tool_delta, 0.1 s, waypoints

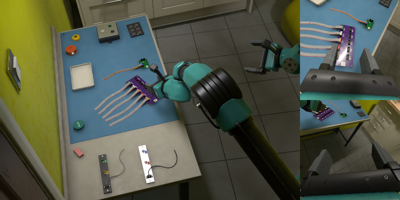R 303 1007 992, -77 38 51, 27 -53 80, 94. L -73 1146 1004, -55 50 67, 77 0 63, 53. Camera 1247, -6 78 62, 100 8 0

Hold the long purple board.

R500500500 L476504535500501500468
